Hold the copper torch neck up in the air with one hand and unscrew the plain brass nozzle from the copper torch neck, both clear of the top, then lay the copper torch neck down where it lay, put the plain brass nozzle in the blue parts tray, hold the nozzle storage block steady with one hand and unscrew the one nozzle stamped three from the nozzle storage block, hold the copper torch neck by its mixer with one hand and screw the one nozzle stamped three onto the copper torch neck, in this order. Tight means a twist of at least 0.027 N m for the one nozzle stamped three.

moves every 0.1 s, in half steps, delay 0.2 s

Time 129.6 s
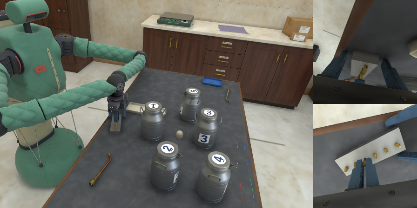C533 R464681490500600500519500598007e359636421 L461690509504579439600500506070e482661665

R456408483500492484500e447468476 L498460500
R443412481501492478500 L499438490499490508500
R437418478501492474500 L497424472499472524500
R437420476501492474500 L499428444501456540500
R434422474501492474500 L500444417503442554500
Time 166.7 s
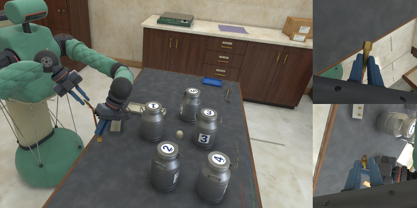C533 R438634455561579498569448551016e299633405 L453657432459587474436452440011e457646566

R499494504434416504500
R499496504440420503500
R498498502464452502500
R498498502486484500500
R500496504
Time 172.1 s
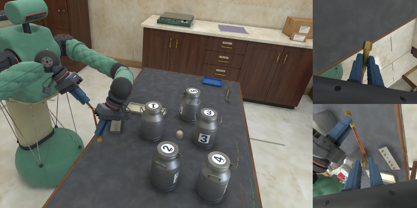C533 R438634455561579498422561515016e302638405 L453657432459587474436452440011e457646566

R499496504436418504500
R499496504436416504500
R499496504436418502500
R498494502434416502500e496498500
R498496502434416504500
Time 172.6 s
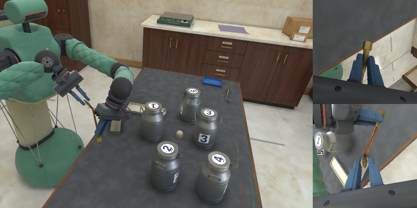C533 R438634455561579498447539425016e301637405 L453657432459587474436452440011e457646566

R500496502434414504500
R500496504436416502500
R499496504436416502500e496496500
R498496502434416502500
R498496502434418504500
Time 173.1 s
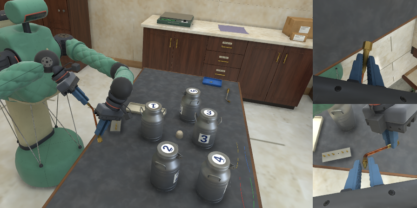C533 R438634455562579498514487402016e300636405 L453657432459587474436452440011e457646566

R499498504434416504500
R500496504436418504500
R500496502436418504500e500498500
R498496502434414504500
R498496502434414504500
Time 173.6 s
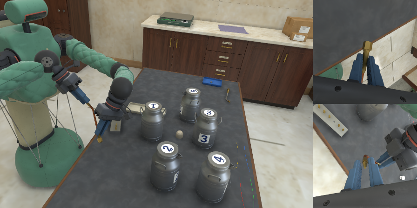C533 R438634455561579497573442463016e300634405 L453657432459587474436452440011e457646566

R499496504436414502500
R499496504436416502500e502498502
R498496502436418504500
R500496504434416504500
R500498504434416504500
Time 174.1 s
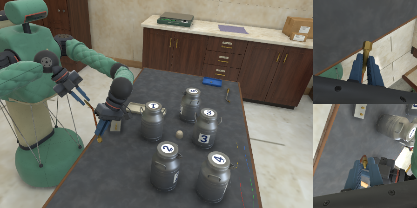C533 R438634455562579498564451559016e298633405 L453657432459587474436452440011e457646566

R498496502434414502500e498498500
R498496502450434502500
R499496504474468501500
hold
hold
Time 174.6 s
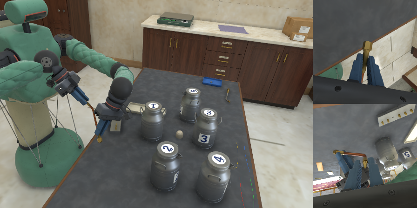C533 R438634455561579498507497600016e298631405 L453657432459587474436452440011e457646566

hold
R498496502500500500484
hold
hold
hold
R500496504514520498500
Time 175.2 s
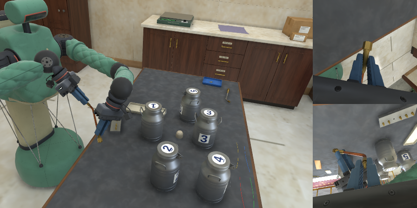C533 R438634455561579498505498600007e298631405 L453657432459587474436452440011e457646566

R499496504540552497500
R499496504558576497500
R498496502564584498500
R500496502564580496500e506506501
R500496502564580496500
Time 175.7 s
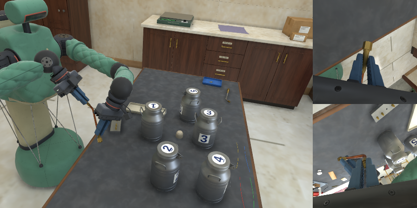C533 R438634455561579498538473588007e299632405 L453657432459587474436452440011e457646566

R499496504564584496500
R499496504564584496500
R500496504564584496500e504508500
R500496502564584496500
R498496502564582496500
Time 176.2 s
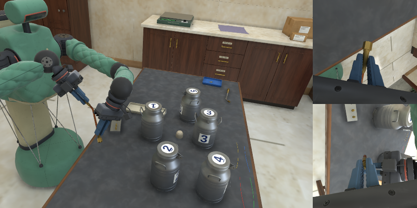C533 R438634455561579498579439510007e299633405 L453657432459587474436452440011e457646566

R498496502564582496500
R498496502564584496500e502508500
R500496504564584496500
R499496504564584496500
R498496502564584496500
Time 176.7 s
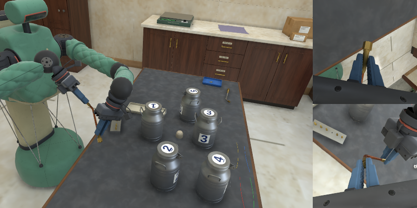C533 R438634455562579498549460422007e299634405 L453657432459587474436452440011e457646566

R498496502566584498500e504508500
R498496502564582498500
R499496504564584496500
R499498504564584496500
R500496504564582498500
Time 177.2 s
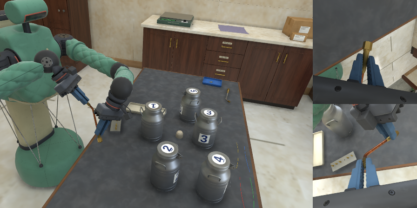C533 R438634455561579498474518405007e300635405 L453657432459587474437452440011e457646566

R500496504564582498500e506508501
R499496504564584496500
R499496504562582496500
R499496504566584496500
R500496502566584498500e506508499
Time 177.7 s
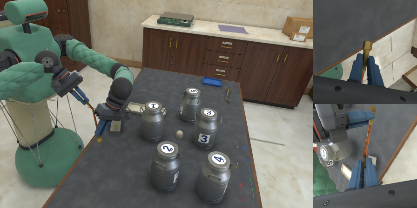C533 R439634455561579498423559474007e301637405 L453657432458587474437452440011e457646566

R498496502548562498500
R499496504522530499500
hold
hold
hold
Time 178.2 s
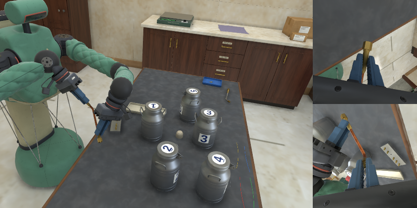C533 R438634455561579497432555548007e302638405 L453657432459587474436452440011e457646566

R498496502500500500540
R498496502500500500540
R499496504500500500540
R499496504500500500540
R500496504500500500520
hold
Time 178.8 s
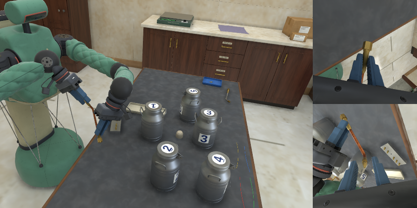C533 R438634455561579498432555548047e302638405 L453657432459587474436452440011e457646566

R492488503
R478470503
R464448504
R454432506
R452418506 L499506490491510493500
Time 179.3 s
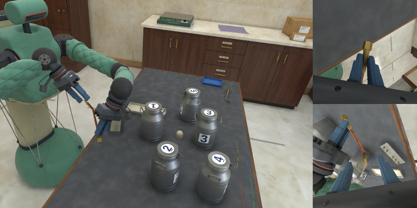C533 R436630455561579498432554549050e301638405 L453657432458587474436452440011e457646566

R456412505 L500522466474528483500
R464414504e500472502 L501540443460544473500
R468418504e502474502 L501552425453556461500
R474430505e504478501 L500554421450560454500
R476436505 L501556423451560450500
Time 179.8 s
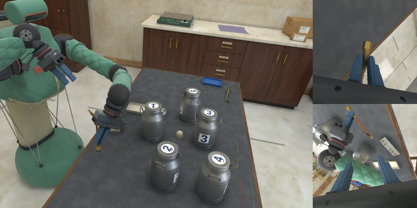C533 R424609455561579498432555549050e297630405 L454664422464587465418453468011e455649564

R484456504 L502556437458556451500
R493478505 L502556451466552456500
L500554468476540467500
L498548486487522479500
L500538498495510491500
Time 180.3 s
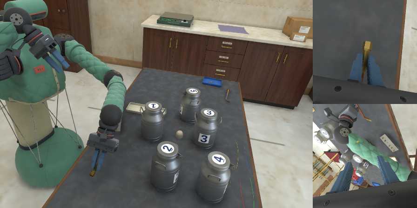C533 R420598456561579498432554549050e298625405 L455681404478583448405492529011e449655557

L499530504498504496500
L499518504
hold
L498496502
hold
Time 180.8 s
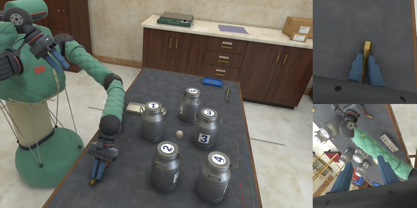C533 R420598456561579498432554549050e298625405 L455690403480582447407500536011e448661558

hold
L500496504500500500540
L500496504500500500540
L498496502500500500540
hold
hold
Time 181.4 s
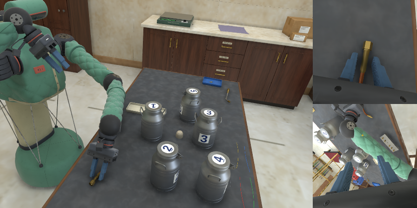C533 R420598456561579498432554549050e298625405 L455690403480582447407500536050e448661557

hold
L500482504
L500462504
L501442510
L505426522
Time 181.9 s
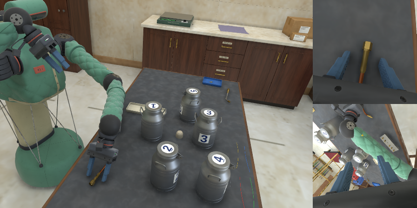C533 R420598456561579498432554549050e298625405 L455688403480582447407500536060e448659557

L512416535e511474509
L516414544
L516422548
L516428546
L513440541
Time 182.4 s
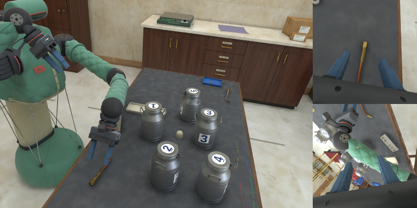C533 R420598456561579498432554549050e298625405 L457670409480582447407500536060e453653562

L510448533
L509460525
hold
L500494504
hold
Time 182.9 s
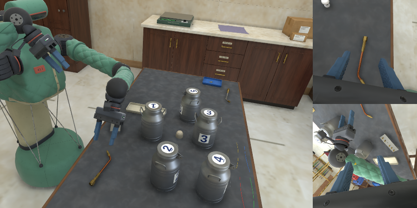C533 R420598456561579498432554549050e298625405 L461656419480582447407500536060e460647569

hold
hold
hold
hold
hold
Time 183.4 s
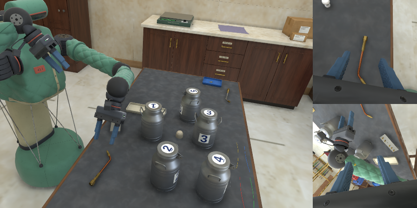C533 R420598456561579498432554549050e298625405 L461655419480582447407500536060e460647569

hold
hold
hold
hold
hold
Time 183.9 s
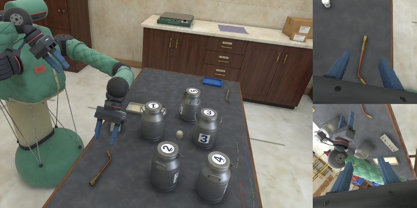C533 R420598456561579498432554549050e298625405 L461655419480582447407500536060e460647569

done
